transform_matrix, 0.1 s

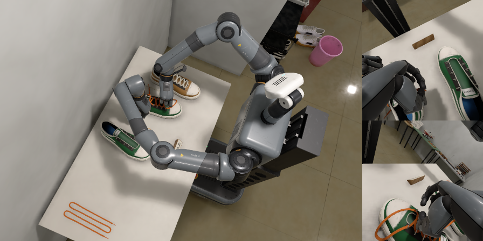R 478 -48 125, 0 5 -100, -40 92 5, 4, tips 17 32 108, 25 61 109, 6 43 75, -13 40 67. L 591 94 148, 42 23 -88, 89 10 45, 0, tips 16 -40 108, 24 -49 109, 6 -45 64, -14 -43 56. Base. Camera 324 526 1452, 3 -35 -93, -92 -38 11
right matrix: -0.917 -0.398 -0.001 0.478 -0.398 0.916 0.051 -0.048 -0.019 0.047 -0.999 0.125; gripper: 0.004; thumb: 0.017 0.032 0.108; index: 0.025 0.061 0.109; middle: 0.006 0.043 0.075; ring: -0.013 0.040 0.067
left matrix: -0.191 0.887 0.421 0.591 0.968 0.100 0.229 0.094 0.161 0.451 -0.878 0.148; gripper: 0.000; thumb: 0.016 -0.040 0.108; index: 0.024 -0.049 0.109; middle: 0.006 -0.045 0.064; ring: -0.014 -0.043 0.056
base: 0.000 0.000 0.000

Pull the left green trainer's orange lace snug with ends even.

right matrix: -0.981 -0.185 0.053 0.483 -0.177 0.975 0.133 -0.051 -0.076 0.121 -0.990 0.133; gripper: 0.003; thumb: 0.018 0.033 0.107; middle: 0.006 0.043 0.074
left matrix: -0.216 0.884 0.415 0.591 0.963 0.123 0.240 0.109 0.161 0.451 -0.878 0.159; thumb: 0.018 -0.044 0.106; index: 0.024 -0.044 0.106; ring: -0.013 -0.043 0.056
